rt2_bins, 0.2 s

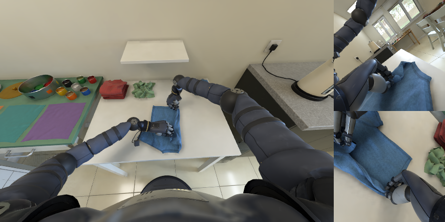R 614 -107 29, -5 -47 -88, 8 88 -47, 1, tips 14 41 124, 21 55 125, 4 57 124, -13 58 122, -29 60 110. L 407 -39 30, -4 -53 -85, 6 85 -53, 0, tips 14 -41 123, 21 -56 126, 3 -57 125, -13 -58 122, -29 -58 110. Base. Camera 124 -5 652, 60 -4 -80, -7 -100 0

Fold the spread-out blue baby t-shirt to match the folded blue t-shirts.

0 128 128 128 128 128 128 182 128 124 128 128 133 127 128 131 128 128 130 128 129 125 127 128 128 128 128 128 128 182 128 133 128 128 124 127 129 123 128 129 125 128 128 129 128 128 128 128
